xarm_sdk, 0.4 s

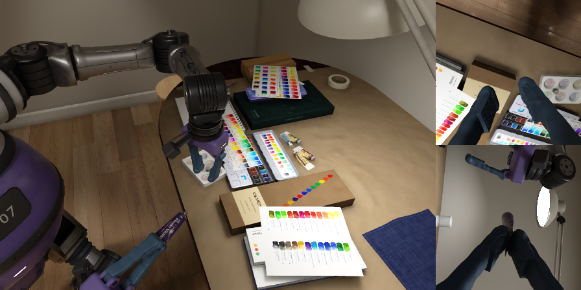R 509 58 231, 30 91 27, -4 -27 96, 2. L 489 280 193, -3 3 -100, -98 18 3, 25. Camera 734 -160 726, -33 66 -67, 90 44 0
right.set_servo_cartesian([509.4, 57.8, 230.5, 74.2, -2.6, 162.5])
right.set_gripper_position(17)
left.set_servo_cartesian([489.1, 279.7, 193.1, 178.0, 1.4, -100.2])
left.set_gripper_position(210)

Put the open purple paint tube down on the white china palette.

right.set_servo_cartesian([509.2, 57.7, 230.8, 74.2, -2.5, 162.5])
right.set_gripper_position(0)
left.set_servo_cartesian([524.7, 206.0, 259.0, 176.8, 1.9, -104.0])
